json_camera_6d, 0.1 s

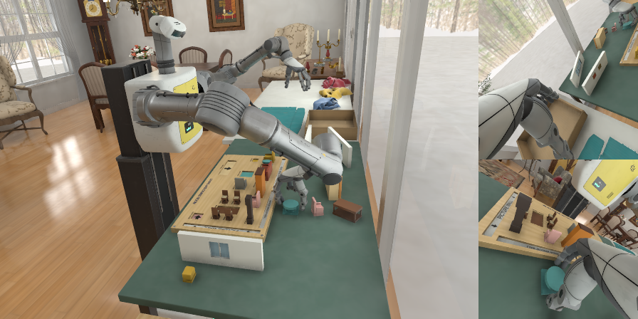R 166 140 1041, 7 91 41, -74 -23 63, 63, tips 12 11 134, 26 90 136, 7 90 135, -11 43 71. L 285 -369 1648, 8 91 41, -71 -24 66, 104, tips 9 10 133, 25 -112 135, 7 -113 135, -11 -113 131. Base. Camera 596, -8 -91 -41
{"right": {"position": [0.166, 0.140, 1.041], "rotation": [-0.669, 0.352, -0.655, -0.740, -0.226, 0.634], "gripper": 0.063, "thumb": [0.012, 0.011, 0.134], "index": [0.026, 0.090, 0.136], "middle": [0.007, 0.090, 0.135], "ring": [-0.011, 0.043, 0.071]}, "left": {"position": [0.285, -0.369, 1.648], "rotation": [-0.699, 0.342, -0.628, -0.711, -0.240, 0.661], "gripper": 0.104, "thumb": [0.009, 0.010, 0.133], "index": [0.025, -0.112, 0.135], "middle": [0.007, -0.113, 0.135], "ring": [-0.011, -0.113, 0.131]}, "base": [0.000, 0.000, 0.000]}

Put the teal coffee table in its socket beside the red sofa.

{"right": {"position": [0.166, 0.140, 1.041], "rotation": [-0.668, 0.352, -0.655, -0.740, -0.226, 0.634], "gripper": 0.058, "thumb": [0.013, 0.015, 0.134], "index": [0.026, 0.087, 0.136], "middle": [0.007, 0.086, 0.135], "ring": [-0.011, 0.043, 0.071]}, "left": {"position": [0.285, -0.369, 1.648], "rotation": [-0.699, 0.342, -0.628, -0.711, -0.239, 0.661], "gripper": 0.104, "thumb": [0.009, 0.010, 0.133], "index": [0.025, -0.112, 0.135], "middle": [0.007, -0.113, 0.135], "ring": [-0.011, -0.113, 0.131]}, "base": [0.000, 0.000, 0.000]}
